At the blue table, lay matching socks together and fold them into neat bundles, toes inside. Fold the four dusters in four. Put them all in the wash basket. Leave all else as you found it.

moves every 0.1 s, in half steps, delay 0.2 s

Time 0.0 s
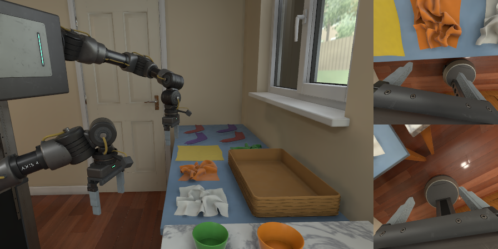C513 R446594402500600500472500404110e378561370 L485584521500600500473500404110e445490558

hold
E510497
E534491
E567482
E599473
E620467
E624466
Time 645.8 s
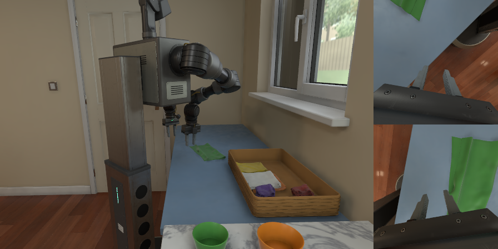C513 R507609585495600508584500554038e561513558 L474610637505599491416500446038e425504663

R502500499
R500500500
hold
hold
hold
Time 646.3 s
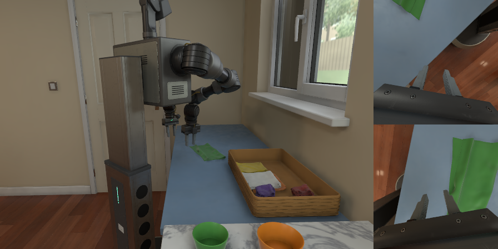C513 R507609585494600508584500554038e561513558 L475609636505600491416500446038e426504663

R510500503501494502532 L507498489500494500532
R521498507501488502500 L511498479500488500500
R533496510501480502500 L515498468499480498500
R540496512504474502500 L522496460499474498500
R548496516505470503500 L525496455499470498500
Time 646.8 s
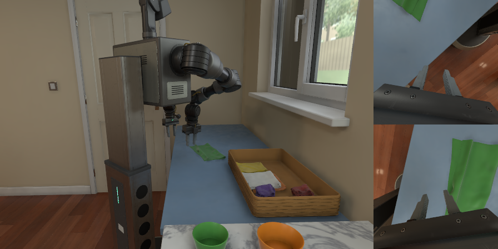C513 R510609586493599508581501559046e565511556 L476609634506599492419500441046e428505663

R549496517504468505500 L530494451499470498500
R549496517502468503500 L530496451499468498500
R547498514504468502500 L533496451499468498500
R544498514504468505500 L534498453499468498500e549514487
R540498515504468505500 L536498452499468498500e553512486
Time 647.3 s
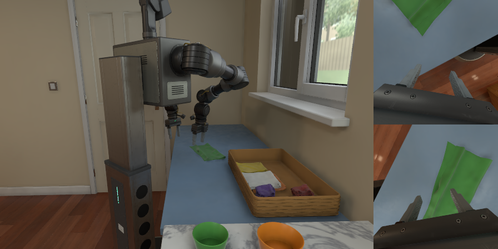C513 R524608590488599509559500581070e573507552 L484608620510599493441500419070e437509660

R540498515502466503500 L540498451498466497500e556512481
R537500512501466504500 L544500453499466496500
R533500513501468504500 L544500455500468497500
R531502511502468503500e503486500 L545502457499468498500
R530502509502468503500e501486502 L548502460499466498500
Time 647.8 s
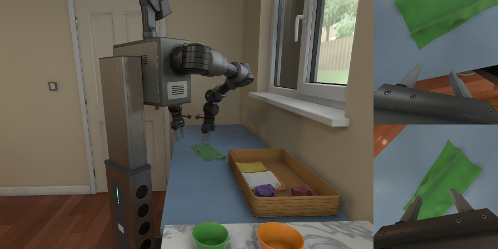C513 R533608593482598506535501594070e576504549 L494608609514599495465500406070e451513656

R528504506501468504500e498490504 L548504460499466498500
R525506506501468504500 L550506461500468497500
R524508504501468504500 L553508464500468497500
R522510503501468504500 L556510464500468497500
R524510501499468506500e492514503 L554510465500468497500
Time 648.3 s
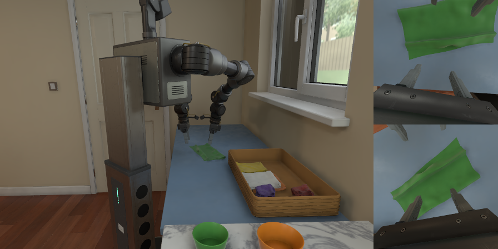C513 R540609596477597501503500600070e576502551 L508609598516599500497500400070e467518647

R521508501500470503500e492516503 L547508469500472497500
R517508499500476503500e492514503 L539508475500476500500
R510506500500482503500e494512502 L529506482500482500500
R506504501501488502500e497510502 L519502488499488498500
R503502500500494500500 L509502493
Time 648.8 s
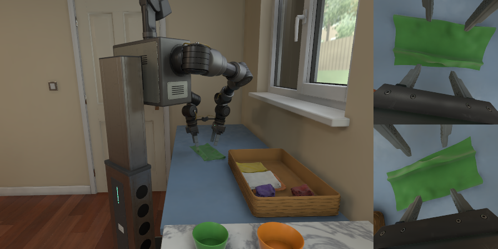C513 R545612596474596495481500598070e574505551 L519612591517599503520500402070e478521637

L503500498
hold
R500500500
L500502500
R499508498 L500508500502498499500
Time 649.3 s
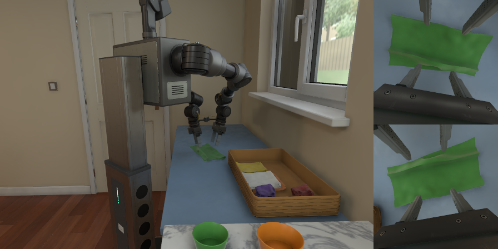C513 R546612596474596494477500597070e573505552 L521612590518598504523499403070e479522636

R497516500 L497516500503496500500
R496526498500498500500 L497526500500494500500
R496530498 L497532500500494500500
R496534498 L496536501500494500500
R496534501500498500500 L497534500500494500500e497518492
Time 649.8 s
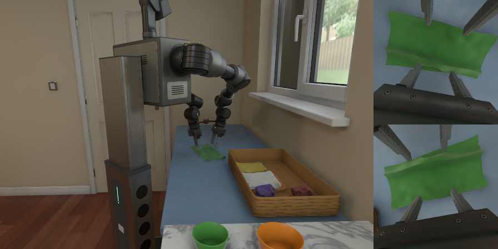C513 R545617595474596493476500597070e572509552 L520617590517598505527500404070e478526635

R496526498e489530499 L496528501500494500500
R497518500e493526495 L497518500500496500500
L500508500
hold
hold
